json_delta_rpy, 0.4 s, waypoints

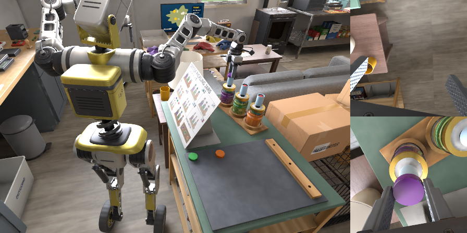R 451 -553 994, -1 0 -100, -98 -21 1, 41. L 478 86 1156, 0 0 -100, 0 100 0, 110. Base. Camera -659 -343 1530, 78 8 -62, 11 -99 1

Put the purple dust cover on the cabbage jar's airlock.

{"right": {"position": {"x": -0.7, "y": 0.0, "z": -6.6}, "rotation": {"roll": -0.1, "pitch": -0.1, "yaw": 0.0}, "grip": 0.01}}
